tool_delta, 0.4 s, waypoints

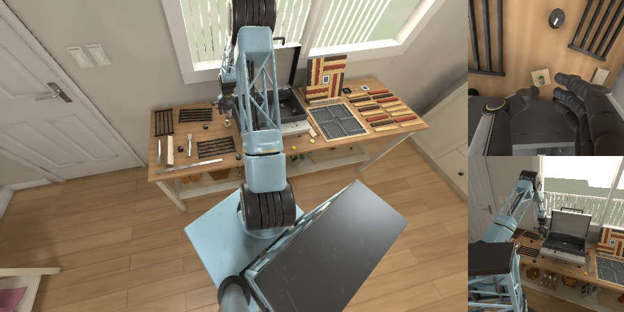R -51 841 859, -6 99 13, -34 -15 93, 25, tips 0 -25 174, 30 24 177, 0 24 177, -30 24 177. Base. Camera 955, 0 85 53, 100 0 0

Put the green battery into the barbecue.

R496489559500500500507t500496502i500503501m500503501r500503501 B500500500
